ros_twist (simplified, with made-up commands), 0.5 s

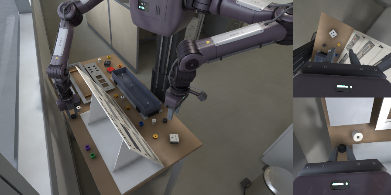R 507 -220 22, 4 11 -99, -94 33 0, 26. L 341 297 269, 0 0 -100, 100 0 0, 44. Base. Camera 832 485 830, -61 -40 -69, -60 80 6

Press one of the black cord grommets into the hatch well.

right_twist: {linear: {x: -0.016, y: -0.032, z: 0.109}, angular: {x: 0.00, y: 0.01, z: 0.00}}
right_gripper: {position: 0.000}
left_twist: {linear: {x: 0.000, y: 0.000, z: 0.000}, angular: {x: 0.00, y: 0.00, z: 0.00}}
left_gripper: {position: 0.044}
cmd_vel: {linear: {x: 0.000, y: 0.000}, angular: {z: 0.000}}
